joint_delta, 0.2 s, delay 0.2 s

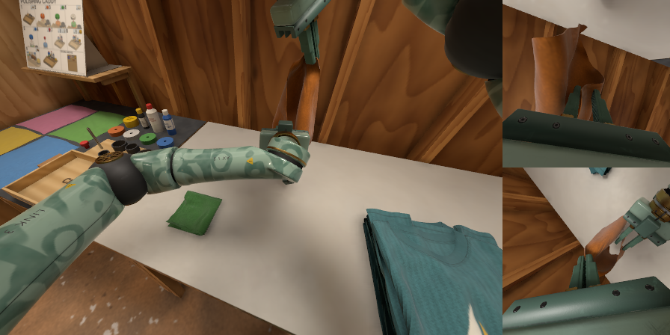R joints 132 0 -98 42 145 -146 52, 620 -131 1224, 26 -43 -87, -57 66 -49, 3. L joints 88 3 -86 92 34 -98 114, 624 -92 1038, 95 -15 -27, 15 99 -2, 22. Torso joints 267. Base. Head 0 43. Camera 179 0 1307, 73 0 -68, 0 -100 0

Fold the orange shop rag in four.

R500500500500500500500497 L499500500499500501499494 B500500500
